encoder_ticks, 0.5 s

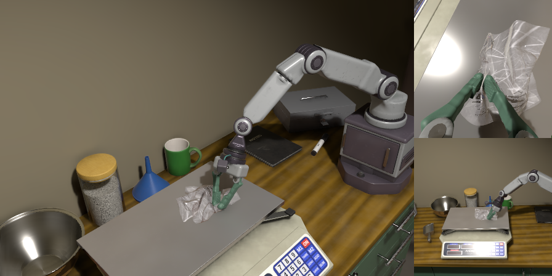R joints 20 60 74 37 23 -59, 588 -164 142, 50 7 -86, 13 -99 -1, 2. Camera 1148 411 844, -57 -63 -52, -72 69 -4
2281,2727,2895,2473,2311,1372,2

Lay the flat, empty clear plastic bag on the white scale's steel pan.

2290,2668,2900,2425,2350,1431,5
